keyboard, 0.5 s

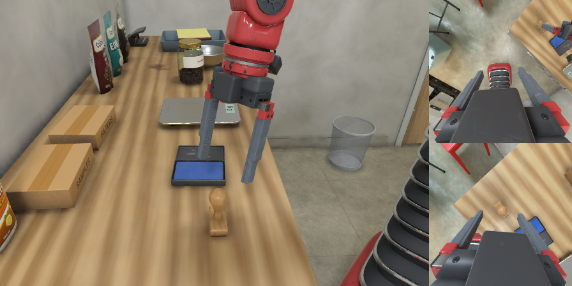R 16 282 407, -19 96 -20, -73 0 68, 80. L 269 46 312, 0 100 0, -73 0 68, 80. Camera 415, 0 52 85, 100 0 0

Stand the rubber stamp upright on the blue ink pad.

R> d1 f2
